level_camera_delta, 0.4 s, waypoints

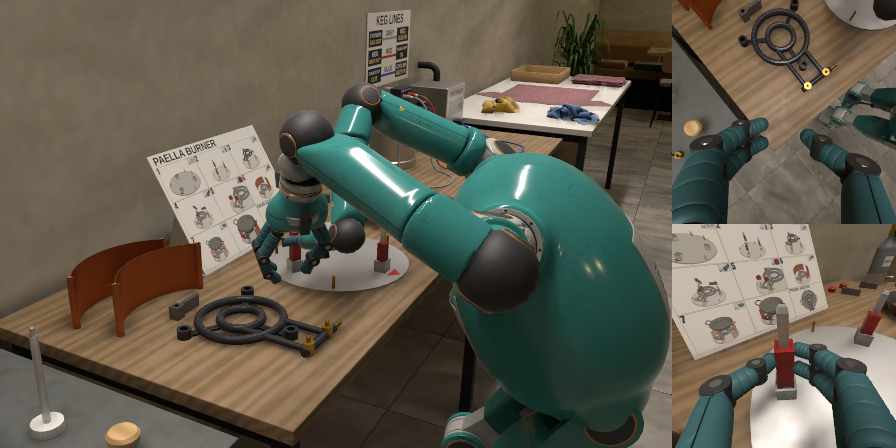R -81 559 1420, -47 35 81, 86 0 50, 13, tips 0 -15 144, 12 16 146, -12 16 146. L -64 414 932, -12 94 33, 94 0 35, 34, tips 0 26 146, 12 -25 146, -12 -25 147. Base. Camera 650, 0 34 94, 100 -1 0

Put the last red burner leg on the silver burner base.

R500510500501500501487t500529484i500475488m500476489 L500500500500500500499t500500500i500500500m500500500 B500500500
